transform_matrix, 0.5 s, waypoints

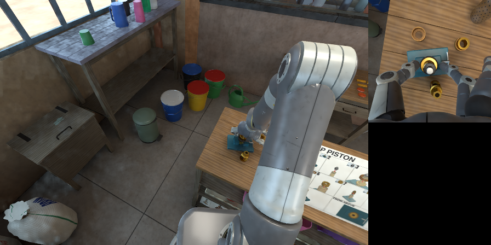R 603 -136 934, 36 -9 -93, -23 -97 0, 49, tips 0 -37 176, 30 124 157, 0 35 178, -30 125 157. Base. Head 4 50. Camera 17 162 1724, 64 4 -77, 7 -100 0
matrix: 0.903 -0.234 0.361 0.603 -0.216 -0.972 -0.091 -0.136 0.372 0.004 -0.928 0.934; gripper: 0.049; thumb: 0.000 -0.037 0.176; index: 0.030 0.124 0.157; middle: 0.000 0.035 0.178; ring: -0.030 0.125 0.157
base: 0.000 0.000 0.000
head: 0.070 0.874

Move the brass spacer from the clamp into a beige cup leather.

matrix: 0.902 -0.234 0.364 0.603 -0.215 -0.972 -0.091 -0.135 0.375 0.004 -0.927 0.931; gripper: 0.038; thumb: 0.000 -0.029 0.176; index: 0.030 0.125 0.157; middle: 0.000 0.027 0.178; ring: -0.030 0.124 0.158
